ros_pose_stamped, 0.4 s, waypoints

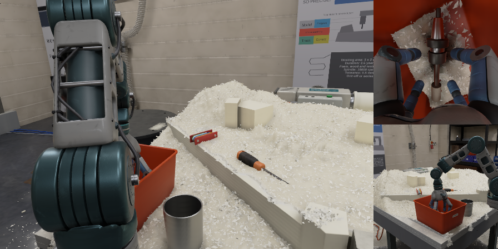R 519 -160 877, -13 6 -99, 89 -43 -14, 82, tips 0 -51 158, 51 0 158, 0 50 157, -50 0 157. Camera -166 -138 1274, 91 -29 -31, -32 -95 -5
pose: {position: {x: 0.5189, y: -0.1601, z: 0.8769}, orientation: {x: -0.845, y: -0.530, z: 0.039, w: 0.061}}
gripper: {position: 0.0816}
thumb: {thumb_x: 0.0000, thumb_y: -0.0505, thumb_z: 0.1576}
index: {index_x: 0.0511, index_y: 0.0000, index_z: 0.1576}
middle: {middle_x: 0.0000, middle_y: 0.0501, middle_z: 0.1570}
ring: {ring_x: -0.0503, ring_y: 0.0000, ring_z: 0.1573}

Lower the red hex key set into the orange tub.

pose: {position: {x: 0.5242, y: -0.1693, z: 0.9937}, orientation: {x: -0.846, y: -0.530, z: 0.038, w: 0.051}}
gripper: {position: 0.0803}
thumb: {thumb_x: 0.0000, thumb_y: -0.0495, thumb_z: 0.1577}
index: {index_x: 0.0496, index_y: 0.0000, index_z: 0.1571}
middle: {middle_x: 0.0000, middle_y: 0.0501, middle_z: 0.1569}
ring: {ring_x: -0.0497, ring_y: 0.0000, ring_z: 0.1576}
